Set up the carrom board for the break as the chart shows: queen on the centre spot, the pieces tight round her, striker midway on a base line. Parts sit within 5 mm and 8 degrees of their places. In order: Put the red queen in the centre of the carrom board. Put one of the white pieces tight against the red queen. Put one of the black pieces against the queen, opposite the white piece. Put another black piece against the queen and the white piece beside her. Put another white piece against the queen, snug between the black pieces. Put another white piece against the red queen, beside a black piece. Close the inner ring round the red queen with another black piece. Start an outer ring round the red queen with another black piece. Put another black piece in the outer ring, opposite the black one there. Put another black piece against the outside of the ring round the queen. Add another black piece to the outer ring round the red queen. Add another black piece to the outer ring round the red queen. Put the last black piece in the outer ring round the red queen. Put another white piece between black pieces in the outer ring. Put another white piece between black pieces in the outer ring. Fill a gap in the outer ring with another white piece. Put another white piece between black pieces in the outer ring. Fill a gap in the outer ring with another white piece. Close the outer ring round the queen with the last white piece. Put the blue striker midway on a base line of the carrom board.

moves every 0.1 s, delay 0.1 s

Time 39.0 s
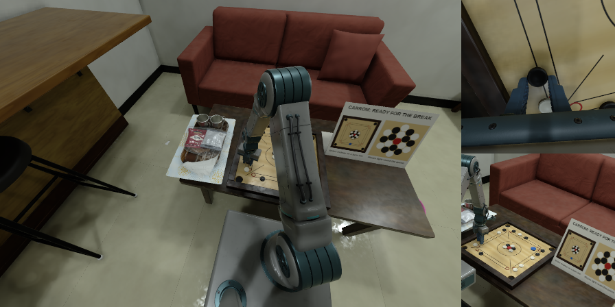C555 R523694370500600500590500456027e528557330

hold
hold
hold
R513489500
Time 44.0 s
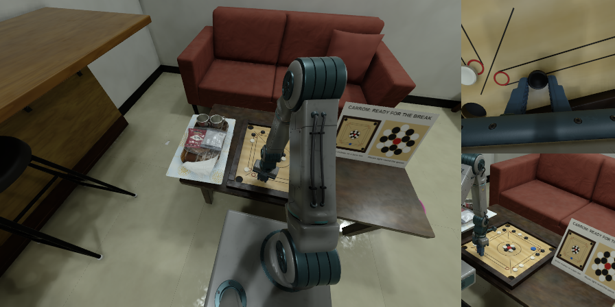C555 R540694344500600500590500456027e540549325

hold
R500500500500500500495
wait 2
R508488511
R515479521
R521481529500504500500
R522492532500508500500
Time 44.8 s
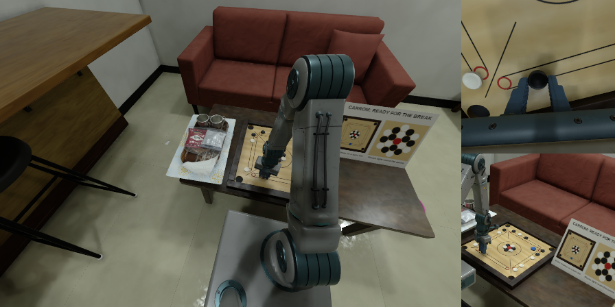C555 R544688350500600500590500456027e543546322

R523499534500511500500
R524502534500511500500
R524504534500510500500
R522506531500509500500
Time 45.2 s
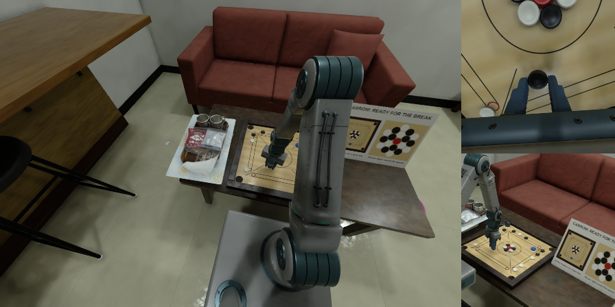C555 R554688364500600500582500443027e548551327

R514504520501506500500
R505502508501503500500
hold
hold
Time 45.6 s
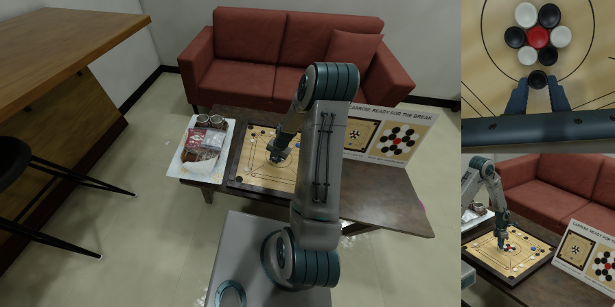C555 R558689370500600500578500437027e550554329

hold
hold
R499499499
hold
hold
